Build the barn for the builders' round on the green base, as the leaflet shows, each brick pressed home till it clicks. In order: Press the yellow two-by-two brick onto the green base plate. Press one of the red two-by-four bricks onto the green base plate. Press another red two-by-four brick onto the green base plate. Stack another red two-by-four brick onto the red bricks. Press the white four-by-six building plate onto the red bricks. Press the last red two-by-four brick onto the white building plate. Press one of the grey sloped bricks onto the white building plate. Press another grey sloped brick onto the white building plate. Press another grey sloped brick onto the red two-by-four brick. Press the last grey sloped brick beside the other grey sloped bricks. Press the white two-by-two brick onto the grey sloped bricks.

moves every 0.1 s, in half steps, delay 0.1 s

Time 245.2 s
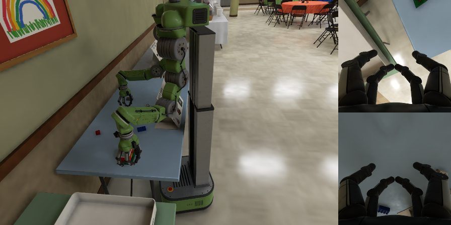C533 R401710616500600499577501564083t518450646i518549647m482508646r482492646e474629596 L447676420500600500563500578076t518546647i518454646m482492647r482508647e490640479

R483514614503560500500
R483514614503556500500
R483514614503552500500
R485512608502546501500
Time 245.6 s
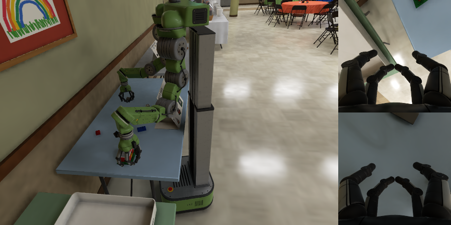C533 R397713641500600499597500525083t518450646i518549647m482508646r482492646e464630605 L447676421499600500563500578076t518546647i518454646m482492647r482508647e490640479

R487512597502540501500
R489512581502532501500
R493510566503524500500
R495512547503518500500
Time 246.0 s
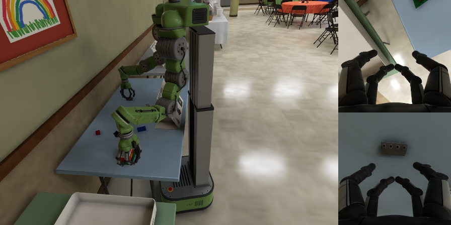C533 R393716660500600499600500497083t518450646i518549647m482508646r482492646e453627617 L447676421500600500563500578076t518546647i518454646m482492647r482508647e490640479

R496514530502512501500
R499508514
hold
hold
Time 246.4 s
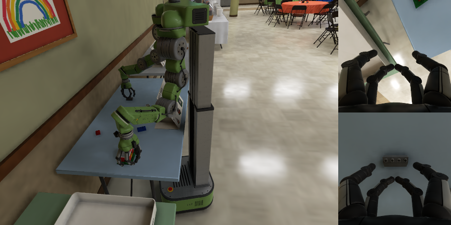C533 R392718666500600500599500490083t518450646i518549647m482508646r482492646e449625623 L447676421500600500563500578076t518546647i518454646m482492647r482508647e490640479

hold
hold
R501500498
hold
hold
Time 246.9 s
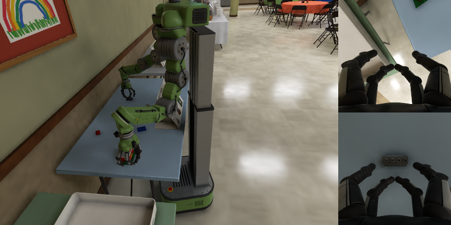C533 R392718666500600500600500490083t518450646i518549647m482508646r482492646e449625623 L447676421500600500563500578076t518546647i518454646m482492647r482508647e490640479

hold
R504512498500502500500t500507500i500495500m500496500r500504500
R504526498500504500500
R503530500t500506500
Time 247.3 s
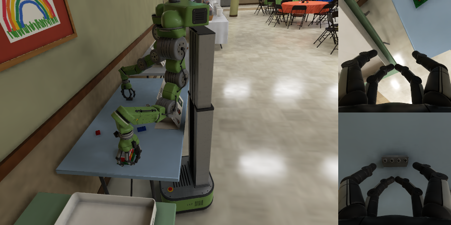C533 R393721666500600500599500489077t518454646i518547647m482507647r482493647e449626623 L447676421500600500563500578076t518546647i518454646m482492647r482508647e490640479

R502524501t500505501i500495500
R503514500t500505500
Rt500505500i500495500
Rt500505500i500495500
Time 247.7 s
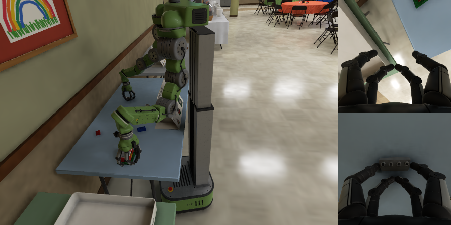C533 R393725666500600500599500488065t518461647i518541647m482507647r482493647e447626625 L447676421500600500563500578076t518546647i518454646m482492647r482508647e490640479

R501498498t500505500i500495500
Rt500504499i500493499m500492496r500508496
Rt500514497i500479496m500479489r500521489
Rt500523494i500465491m500468480r500531480
Rt500526493i500462489m500466477r500534477
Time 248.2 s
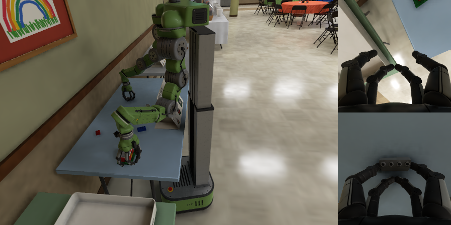C533 R393725666500600500599500488058t518464646i518538646m482505646r482495646e447626625 L447676421500600500563500578076t518546647i518454646m482492647r482508647e490640479

R503496500t500527492i500462488m500465477r500535477
R501482498
R502468494
R503462477500496500500
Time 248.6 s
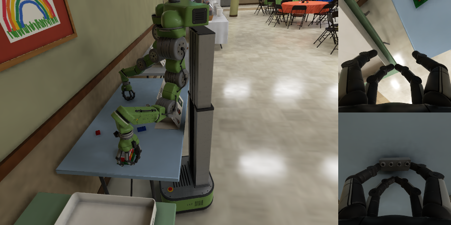C533 R392723666500600500599500488057t518465646i518538646m482505646r482495646e448626624 L447676421500600500563500578076t518546647i518454646m482492647r482508647e490640479

R503462461500492500500
R502468450500490500500
R501476447498490499500
R502478456498492499500
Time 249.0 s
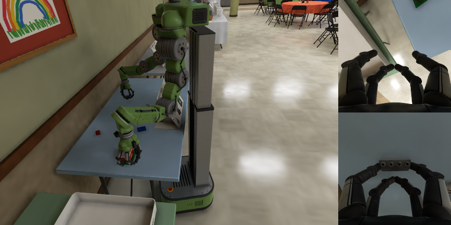C533 R393716657499600500600501494057t518465646i518538646m482505647r482495646e453628617 L447676421500600500563500578076t518546647i518454646m482492647r482508647e490640479

R502478471498494499500
R501486486e502490494 Le500502500
Re497490500
hold
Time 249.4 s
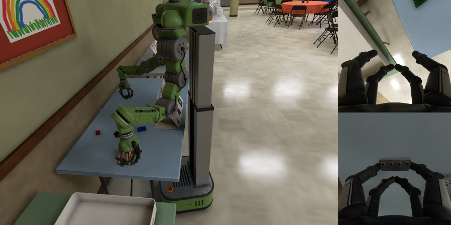C533 R393712652500600500600500498057t518465646i518538646m482505647r482495646e456628613 L447676421500600500563500578076t518546647i518454646m482492647r482508647e490640479

hold
hold
hold
B499502503
B496510514
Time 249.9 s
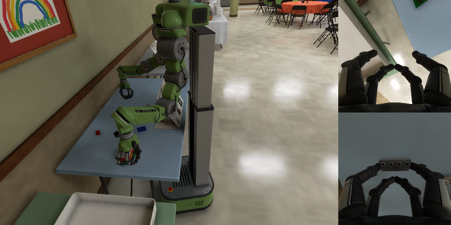C533 R393712652500600499600500498057t518465646i518538646m482505647r482495646e456627613 L447676421500600500563500578076t518546647i518454646m482492647r482508647e490640479

B492520528
B487530542
B482538554
B479544563
